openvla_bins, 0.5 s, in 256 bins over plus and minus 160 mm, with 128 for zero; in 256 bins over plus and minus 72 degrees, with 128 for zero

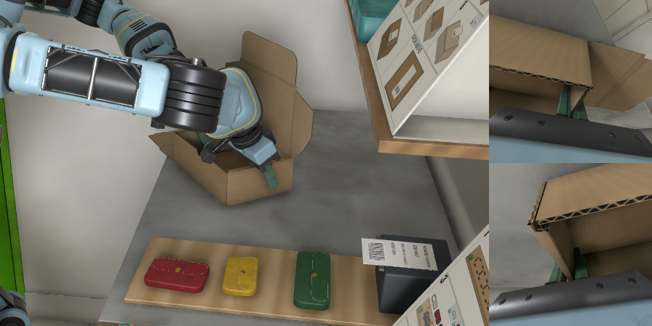R 50 36 1450, 36 70 61, -53 -38 76, 14. L -86 -40 1620, 32 74 59, -52 -38 76, 3. Base. Camera 694, 4 -90 -43

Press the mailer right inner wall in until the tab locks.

129 128 129 128 128 128 0 128 128 128 128 128 128 0 128 128 128
